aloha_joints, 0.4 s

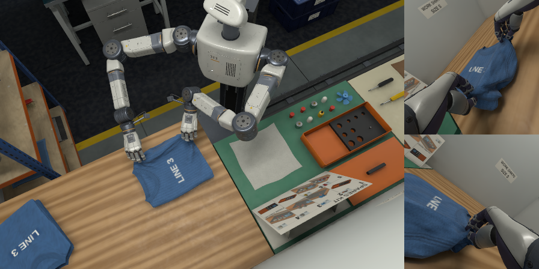R joints 75 66 -93 99 103 -12 -24, 614 -248 877, 34 28 -90, 70 57 44, 0, tips 16 45 122, 24 56 125, 4 56 126, -13 50 122, -27 51 110. L joints 88 -3 -105 112 45 -107 126, 431 -85 878, 18 4 -98, -96 -21 -19, 2, tips 17 -44 122, 21 -62 126, 4 -59 126, -13 -54 122, -28 -55 109. Torso joints 640. Base. Camera 952 256 2201, -38 -19 -91, -36 93 -4
[1.542, -0.049, -1.831, 1.950, 0.790, -1.864, 2.206, 0.02, 0.017, -0.044, 0.122, 0.021, -0.062, 0.126, 0.004, -0.059, 0.126, -0.013, -0.054, 0.122, -0.028, -0.055, 0.109, 1.300, 1.156, -1.626, 1.727, 1.791, -0.206, -0.411, 0.00, 0.016, 0.045, 0.122, 0.024, 0.056, 0.125, 0.004, 0.056, 0.126, -0.013, 0.050, 0.122, -0.027, 0.051, 0.110, 0.640, 0.000, 0.000, 0.000]

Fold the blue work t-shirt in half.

[1.394, -0.075, -1.812, 1.922, 0.632, -1.936, 2.152, 0.00, 0.019, -0.067, 0.110, 0.020, -0.042, 0.118, 0.005, -0.050, 0.121, -0.013, -0.053, 0.122, -0.028, -0.055, 0.109, 1.103, 1.182, -1.465, 1.715, 1.993, -0.188, -0.693, 0.00, 0.019, 0.069, 0.109, 0.020, 0.039, 0.118, 0.005, 0.046, 0.121, -0.013, 0.050, 0.122, -0.027, 0.051, 0.110, 0.642, 0.000, 0.000, -0.001]
